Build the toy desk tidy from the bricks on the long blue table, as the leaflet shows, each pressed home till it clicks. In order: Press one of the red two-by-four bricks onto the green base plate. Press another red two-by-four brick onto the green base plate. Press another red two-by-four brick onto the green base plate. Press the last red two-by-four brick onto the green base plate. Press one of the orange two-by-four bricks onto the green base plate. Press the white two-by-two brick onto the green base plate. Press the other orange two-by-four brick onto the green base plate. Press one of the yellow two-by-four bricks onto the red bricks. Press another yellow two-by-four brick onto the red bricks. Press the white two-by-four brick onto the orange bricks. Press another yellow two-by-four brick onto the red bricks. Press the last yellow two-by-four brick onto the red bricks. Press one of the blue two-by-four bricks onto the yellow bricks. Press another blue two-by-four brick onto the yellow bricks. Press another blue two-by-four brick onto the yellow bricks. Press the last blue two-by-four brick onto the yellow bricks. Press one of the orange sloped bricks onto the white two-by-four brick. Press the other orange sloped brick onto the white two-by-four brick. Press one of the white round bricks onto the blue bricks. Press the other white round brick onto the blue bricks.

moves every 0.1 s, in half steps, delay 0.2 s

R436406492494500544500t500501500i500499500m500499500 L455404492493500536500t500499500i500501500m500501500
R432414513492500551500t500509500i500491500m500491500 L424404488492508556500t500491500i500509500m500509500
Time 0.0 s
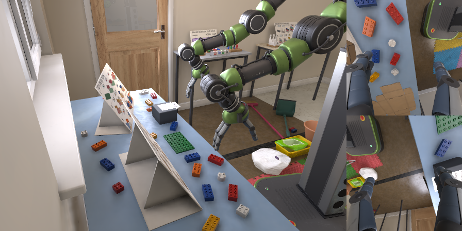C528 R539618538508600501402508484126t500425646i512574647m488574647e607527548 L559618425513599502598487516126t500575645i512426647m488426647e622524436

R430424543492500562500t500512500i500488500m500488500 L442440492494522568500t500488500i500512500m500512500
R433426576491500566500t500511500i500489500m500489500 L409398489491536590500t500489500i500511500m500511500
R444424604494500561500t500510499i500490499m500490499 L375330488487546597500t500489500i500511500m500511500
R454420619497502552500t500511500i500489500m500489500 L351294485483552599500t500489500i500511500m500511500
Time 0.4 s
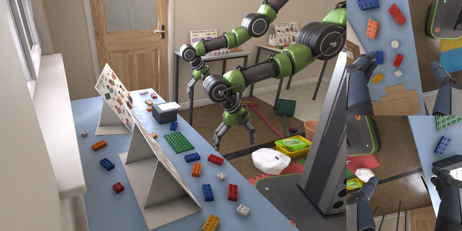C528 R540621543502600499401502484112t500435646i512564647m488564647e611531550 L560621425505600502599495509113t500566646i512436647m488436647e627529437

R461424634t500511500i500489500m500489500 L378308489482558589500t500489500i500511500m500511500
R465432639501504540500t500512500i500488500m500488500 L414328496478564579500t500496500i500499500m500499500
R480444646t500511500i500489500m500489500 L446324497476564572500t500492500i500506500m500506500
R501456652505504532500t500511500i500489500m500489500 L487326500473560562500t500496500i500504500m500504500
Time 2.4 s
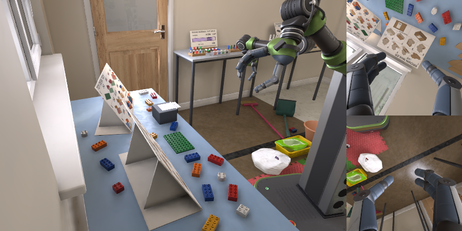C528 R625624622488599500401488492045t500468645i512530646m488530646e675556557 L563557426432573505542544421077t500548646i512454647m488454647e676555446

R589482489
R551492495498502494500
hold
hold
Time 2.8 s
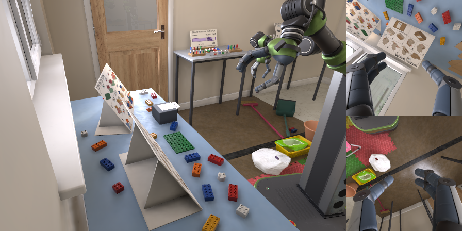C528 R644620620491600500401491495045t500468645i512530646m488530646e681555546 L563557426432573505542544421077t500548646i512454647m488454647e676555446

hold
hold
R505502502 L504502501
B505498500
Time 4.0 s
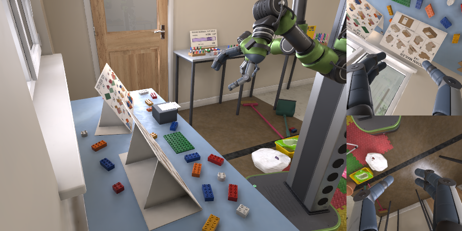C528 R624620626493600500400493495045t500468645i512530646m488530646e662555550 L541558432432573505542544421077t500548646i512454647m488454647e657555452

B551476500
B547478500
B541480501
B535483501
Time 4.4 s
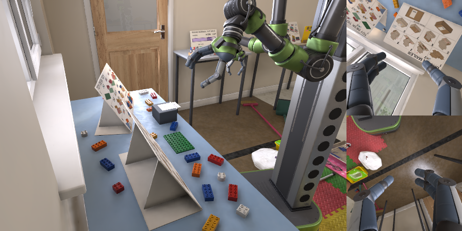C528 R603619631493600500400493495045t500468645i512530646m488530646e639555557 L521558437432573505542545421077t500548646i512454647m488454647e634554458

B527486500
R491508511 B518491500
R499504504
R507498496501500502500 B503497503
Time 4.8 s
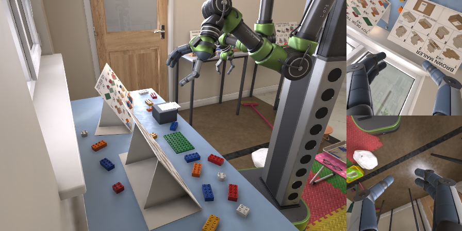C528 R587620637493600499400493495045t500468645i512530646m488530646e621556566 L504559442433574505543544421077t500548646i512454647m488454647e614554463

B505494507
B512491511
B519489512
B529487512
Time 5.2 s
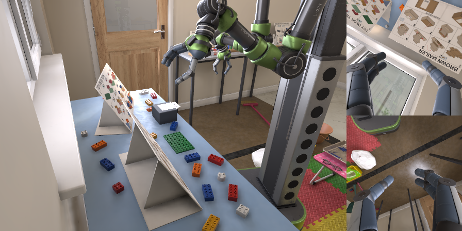C528 R583619636492600500400492494045t500468645i512530646m488530646e617555564 L503558441432573504543544421077t500548646i512454647m488454647e610554463

B540486513
B550486518
B556486521
B559485524
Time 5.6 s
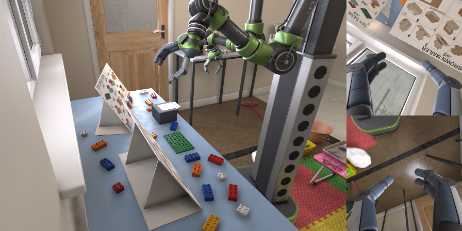C528 R565620640492600499401492490045t500468645i512530646m488530646e604556569 L493557442432573501546544423077t500548646i512454647m488454647e597553465

B560483525
B560482526
B561480526
B560479526
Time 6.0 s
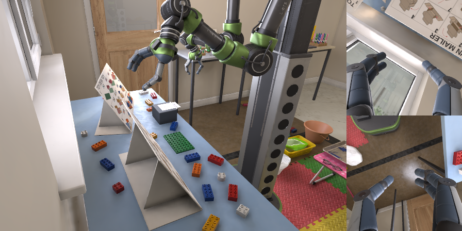C528 R531619634493600499402493483045t500468645i512530646m488530646e578555568 L473559431433574497552544427077t500548646i512454647m488454647e577553464

B559479525
B557481524
B554482523
B550484522
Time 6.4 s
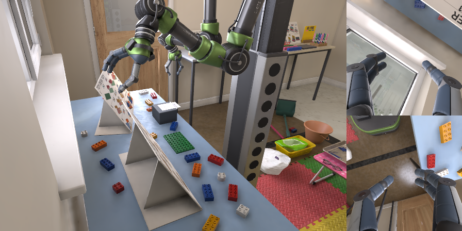C528 R498620631493600498403493476045t500468645i512530646m488530646e549555567 L454559424433574491557544430077t500548646i512454647m488454647e556553463

B545485520
B539487517
B532488514
B525491511
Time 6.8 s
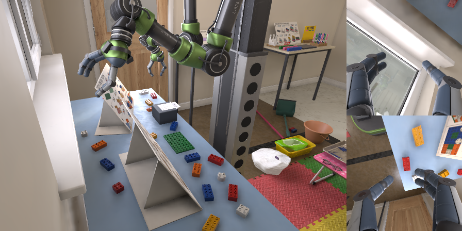C528 R471620624493600498405493470045t500468645i512530646m488530646e525555564 L440559415434574488561544434077t500548646i512454647m488454647e539553461

B518494508
B510497504
hold
hold
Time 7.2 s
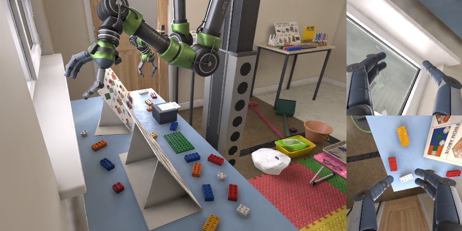C528 R458620621493600497406493467045t500468645i512530646m488530646e512555562 L433559411434574485563544436077t500548646i512454647m488454647e529553459

hold
hold
hold
hold
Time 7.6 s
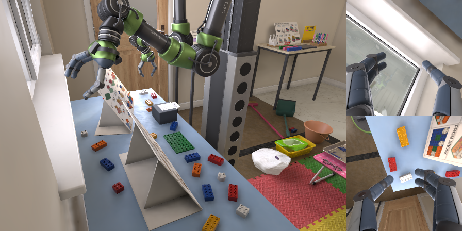C528 R458620621493600497406492467045t500468645i512530646m488530646e511555561 L434558411434574486563544436077t500548646i512454647m488454647e529553459

R500500500
hold
hold
hold
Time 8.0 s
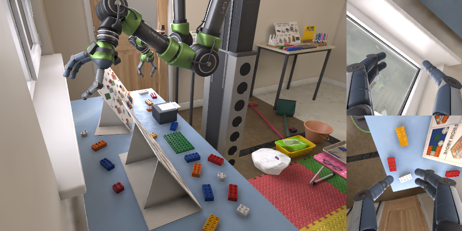C528 R457620621493600498406493467045t500468645i512530646m488530646e511555562 L433559411434574486563544436077t500548646i512454647m488454647e528553459

hold
hold
hold
R502506499e500508500 L502506499e500508500
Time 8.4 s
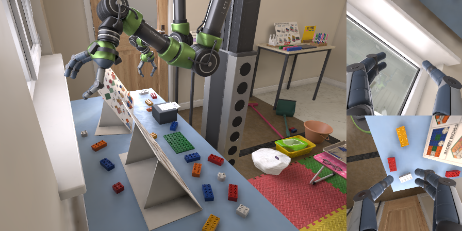C528 R458620621493600497406493467045t500468645i512530646m488530646e511555562 L433559411434574486563544436077t500548646i512454647m488454647e528553459

R503520501e500522500 L503520501e500522500
R503538501e500538500 L504538501e500538500
R503556501e498548501 L503556501e503550501
R502562499e498552501 L502562499e504554501
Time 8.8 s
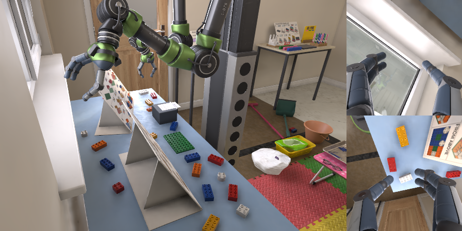C528 R458622621493600497406493467045t500468645i512530646m488530646e511557562 L433561411434574486563544436077t500548646i512454647m488454647e528554459

R502562499e500554500 L502562499e503554501
R502556499e500554500 L502556499e503554501
R502552499e500554500 L503550501e500554500
R502550499e500554500 L503550501e500554500
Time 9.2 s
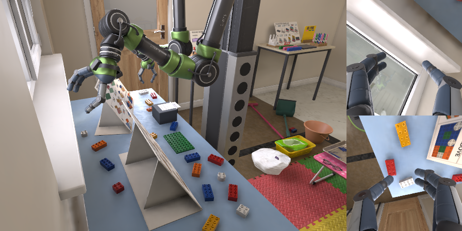C528 R458632621493600497406493467045t500468645i512530646m488530646e511565562 L433571411434574486563544436077t500548646i512454647m488454647e529562459

R503550501e500554500 L503550501e497554499
R503548501e500554500 L502548499e497554499
R503536501e500550500 L502536499e492548496
R500520500
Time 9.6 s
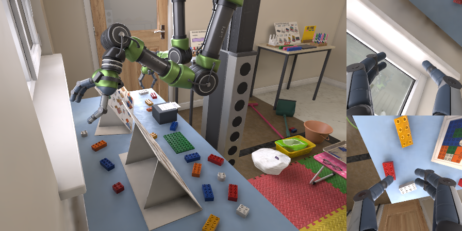C528 R458641621493600497406493467045t500468645i512530646m488530646e511574562 L433580411434574486563544436077t500548646i512454647m488454647e529572460

hold
hold
hold
hold
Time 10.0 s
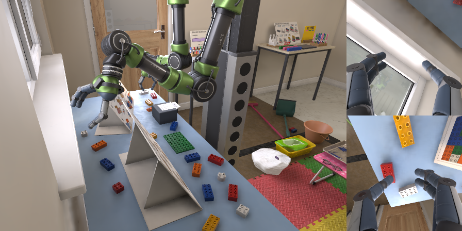C528 R458645621493600498406493467045t500468645i512530646m488530646e511580562 L433583411434574486563544436077t500548646i512454647m488454647e528578459

hold
R542512524504500492500
R574522544506500485500
R574522544
R544512525
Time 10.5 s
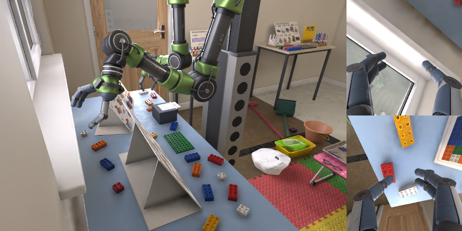C528 R459645621494600498406494467045t500468645i512530646m488530646e511580561 L433583411434574486563544436077t500548646i512454647m488454647e528578459

hold
hold
hold
hold
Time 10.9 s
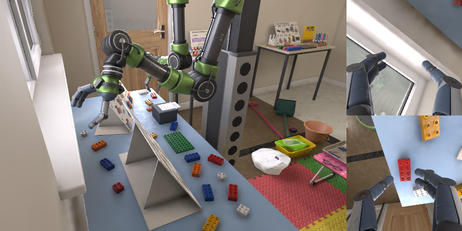C528 R468648627499600500406499467045t500468645i512530646m488530646e511580560 L433583411434574486563544436077t500548646i512454647m488454647e528578459

hold
hold
R504498501
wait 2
R503500501
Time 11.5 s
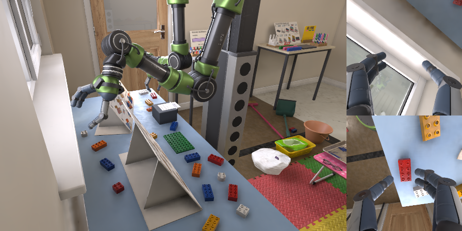C528 R468648627500600500406500467045t500468645i512530646m488530646e511580560 L433583411434574486563544436077t500548646i512454647m488454647e528578459

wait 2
R500520500t500502500i500499500m500499500
R497542499t500506499i500496500m500496500
R497554499t500503500i500498500m500498500
R497548499t500511498i500492499m500492499
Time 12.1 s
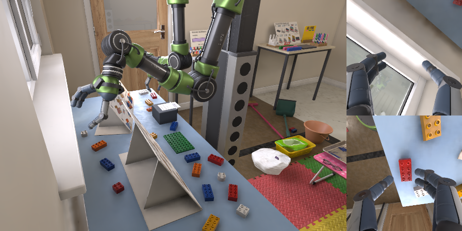C528 R468648627500600500406500467045t500468645i512530646m488530646e511580560 L433583411434574486563544436077t500548646i512454647m488454647e528578459

R500530500t500503500i500498500m500498500
Rt500498501i500500501m500500501
Ri500503501m500503501
Rt500503501i500497501m500497501
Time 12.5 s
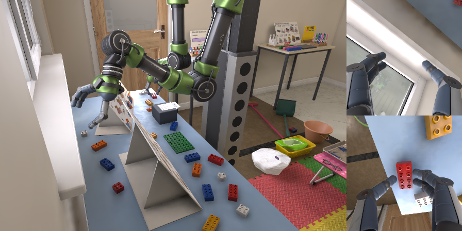C528 R468657627500600500406500467031t500477644i512525646m488525646e510580561 L433583411434574486563544436077t500548646i512454647m488454647e528578459

Rt500505500i500495500m500495500
Rt500506500
Rt500506500i500494500m500494500
Rt500505499i500496499m500496499
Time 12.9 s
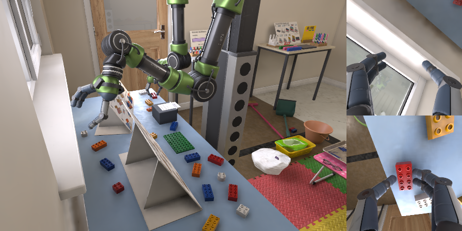C528 R468657627500600500406500467031t500476646i512524647m488524647e510580561 L433583411434574486563544436077t500548646i512454647m488454647e528578459

Rt500513495i500490497m500490497
Rt500521491i500484494m500484494
Rt500522489i500482493m500482493
Rt500522490i500481493m500481493
hold
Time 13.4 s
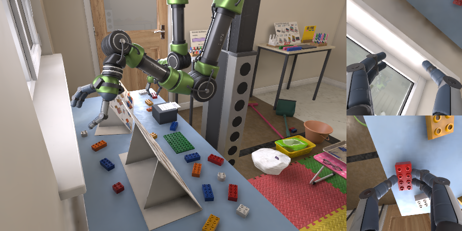C528 R468657627500600500406500467026t500479645i512522647m488522647e510580561 L433583411434574486563544436077t500548646i512454647m488454647e528578459

hold
R502488499t500521492 L534500514492514484500
R499474496499498498500 L568500525481528464500
R483460476496480493500 L605500540473544446500
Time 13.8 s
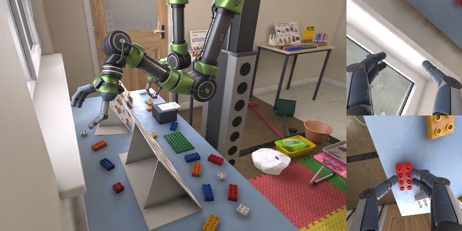C528 R468657627500600500406500467025t500480644i512522647m488522647e510580561 L433583411434574486563544436077t500548646i512454647m488454647e528578459

R464452451492456488500 L624498547472552436500
R446442421489430480500 L637502548477558434500
R437436401488414477500 L641506547482558434500
R439432383490406476500 L641518547490556440500
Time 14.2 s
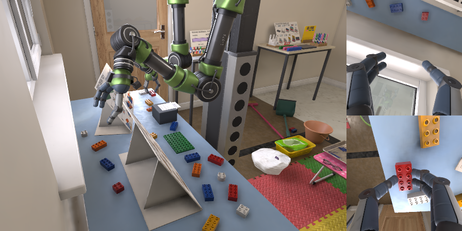C528 R464651622504600498411503454026t500479645i512522647m488522647e511580561 L451584418455589488553515417077t500548646i512454647m488454647e533579462

R447434375492404477500 L638530546495552447500
R457440367496402482500 L634548547502546457500
R467448361498404488500 L630562546505540466500
R484458355499408498500 L623578545509530476500
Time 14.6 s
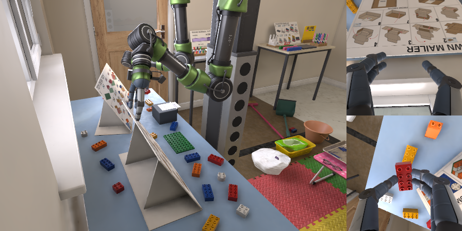C528 R454640603520598500449510415026t500479645i512522647m488522647e516580564 L474588426484598492526496403077t500548646i512454647m488454647e546581467

R498468353501416508500 L619586544509520482500
R519478352495428523500 L614594542509506489500
R537484354486444534500 L611596540510494492500
R556488360472466543500 L610598538508476493500
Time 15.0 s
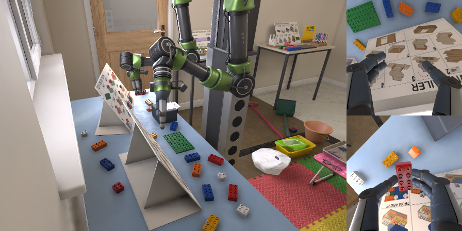C528 R451633579518598512499512401026t500479645i512522647m488522647e524578571 L495601433498600497508498400077t500548646i512454647m488454647e568579474

R569488367459488546500 L612596538508460493500
R580490375445514538500 L614594537506446494500
R588490381435534526500 L615594539504436494500
R591492384434550510500 L617592538501430496500
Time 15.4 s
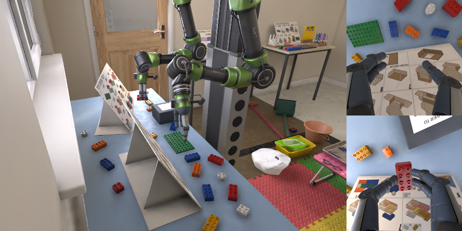C528 R459630555492600499517501401026t500479645i512522647m488522647e533573590 L514617440502600502523502403077t500548646i512454647m488454647e589572480

R594496385437558496500 L617592538499428496500
R594508385449562481500 L616592536495430498500
R594520385462564471500 L612592536494436500500
R595536387479562465500 L597580530492450503500
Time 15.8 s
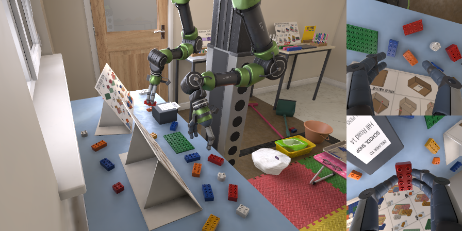C528 R474629535480593469491466406026t500479645i512522647m488522647e529568608 L534633447502600504559502419077t500548646i512454647m488454647e601564486

R596548391495562461500 L576564525495462504500
R598558397508562461500 L546540516497478503500
R600562402519564464500 L522520507498490501500
R604564408528566465500
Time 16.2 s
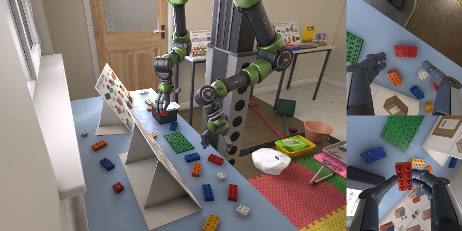C528 R490635516484592465453461420026t500479645i512522647m488522647e515572606 L549646452500600501580500440077t500548646i512454647m488454647e608558492

R605562411535570467500
R594552423535566473500
R576542438531556479500
R547538463521536487500
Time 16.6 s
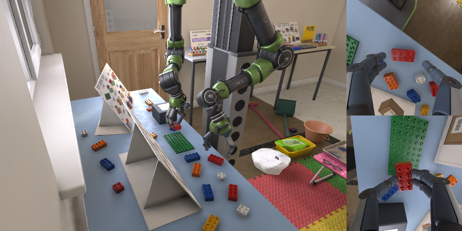C528 R507646501491598485421484441026t500479645i512522647m488522647e505579587 L551648452500600500581500441077t500548646i512454647m488454647e609557493

R522538484
R508530497
R501516502
hold
